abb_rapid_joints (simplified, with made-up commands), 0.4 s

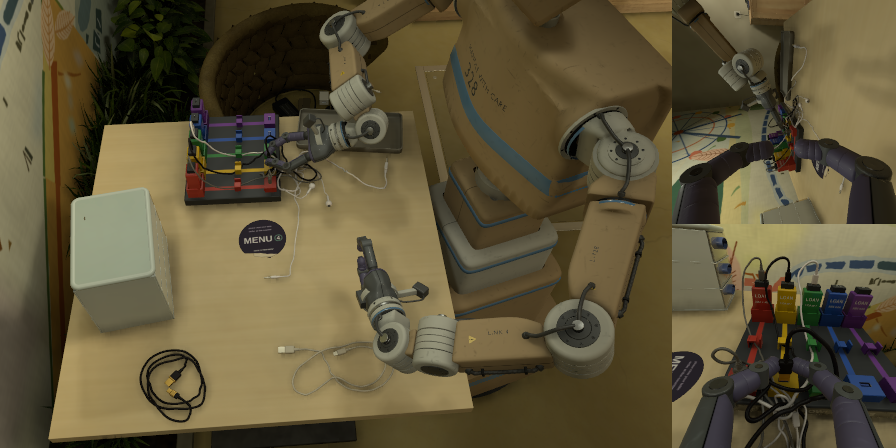R joints 55 20 -78 107 -58 -107 -127, 499 -175 67, 89 -26 -37, -27 -96 3, 8, tips 0 -11 144, 0 14 146. L joints 79 53 -98 85 -21 56 51, 418 155 132, -9 -96 -26, 4 26 -97, 18, tips 0 18 130, 0 -17 130. Torso joints 399. Base. Camera 685 729 1124, -20 -53 -82, -94 34 1
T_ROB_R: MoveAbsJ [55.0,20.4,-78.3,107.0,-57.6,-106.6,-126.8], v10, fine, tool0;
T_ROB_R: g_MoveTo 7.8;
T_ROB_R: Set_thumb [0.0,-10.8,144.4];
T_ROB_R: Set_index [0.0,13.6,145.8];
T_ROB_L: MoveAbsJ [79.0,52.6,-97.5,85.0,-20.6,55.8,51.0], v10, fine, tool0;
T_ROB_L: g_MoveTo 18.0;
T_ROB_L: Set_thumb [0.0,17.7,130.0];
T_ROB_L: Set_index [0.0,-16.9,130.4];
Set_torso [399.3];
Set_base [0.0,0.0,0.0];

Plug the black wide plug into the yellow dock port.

T_ROB_R: MoveAbsJ [55.2,19.7,-79.2,105.6,-57.4,-106.7,-125.7], v20, fine, tool0;
T_ROB_R: g_MoveTo 0.0;
T_ROB_R: Set_thumb [0.0,24.0,119.5];
T_ROB_R: Set_index [0.0,-37.5,103.7];
T_ROB_L: g_MoveTo 17.8;
T_ROB_L: Set_thumb [0.0,18.1,130.1];
T_ROB_L: Set_index [0.0,-17.6,130.6];
Set_base [0.0,-0.1,0.0];
